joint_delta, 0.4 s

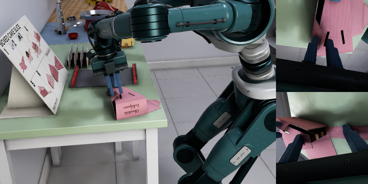R joints 73 32 -93 97 -82 44 36, 438 23 43, -3 66 -75, 32 -71 -63, 82. L joints 96 37 -107 102 102 -79 -20, 418 140 84, -17 -3 -99, -98 -13 17, 18. Torso joints 323. Base. Camera 321 1264 555, 2 -92 -39, -100 -1 -4

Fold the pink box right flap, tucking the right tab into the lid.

R492498500493503496490501 L500501498504501503502493 T498 B500500500
